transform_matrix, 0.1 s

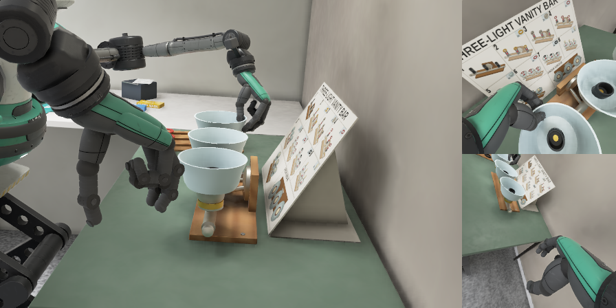R 424 -441 232, 1 -1 -100, 74 67 0, 62, tips 14 8 124, 23 85 125, 6 85 126, -10 40 66, -22 39 60. L 562 270 147, -32 -24 -92, -92 29 25, 0, tips 15 -40 123, 22 -52 125, 6 -51 125, -10 -43 56, -22 -42 51. Base. Camera 534 -945 457, 0 95 -30, 100 2 6
right matrix: -0.671 0.741 0.006 0.424 0.741 0.671 -0.011 -0.441 -0.012 -0.003 -1.000 0.232; gripper: 0.062; thumb: 0.014 0.008 0.124; index: 0.023 0.085 0.125; middle: 0.006 0.085 0.126; ring: -0.010 0.040 0.066; little: -0.022 0.039 0.060
left matrix: -0.207 -0.924 -0.321 0.562 -0.927 0.290 -0.238 0.270 0.313 0.248 -0.917 0.147; gripper: 0.000; thumb: 0.015 -0.040 0.123; index: 0.022 -0.052 0.125; middle: 0.006 -0.051 0.125; ring: -0.010 -0.043 0.056; little: -0.022 -0.042 0.051
base: 0.000 0.000 0.000

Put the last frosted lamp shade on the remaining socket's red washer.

right thumb: 0.015 0.008 0.124; ring: -0.010 0.041 0.065; little: -0.021 0.039 0.060
left matrix: -0.206 -0.924 -0.322 0.563 -0.927 0.290 -0.238 0.270 0.313 0.249 -0.917 0.144; thumb: 0.017 -0.075 0.103; index: 0.019 -0.035 0.116; middle: 0.005 -0.032 0.113; ring: -0.011 -0.043 0.056
